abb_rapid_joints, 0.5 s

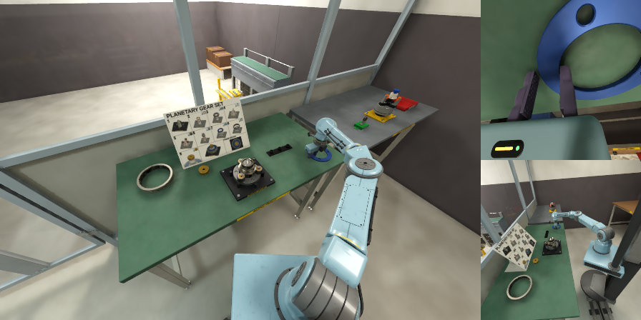R joints 40 84 76 49 135 -101 11, 717 -230 13, -1 0 -100, 46 -89 0, 31. Torso joints 543. Base. Head 2 46. Camera 21 187 672, 70 2 -72, 3 -100 0
MoveAbsJ [40.2,83.6,75.9,49.0,135.3,-101.4,11.4], vmax, fine, tool0;
g_MoveTo 31.0;
Set_torso [542.7];
Set_base [0.0,0.0,0.0];
Set_head [1.6,45.9];

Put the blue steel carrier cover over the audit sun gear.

MoveAbsJ [40.5,83.6,76.0,49.6,135.2,-101.2,11.3], vmax, fine, tool0;
g_MoveTo 0.0;
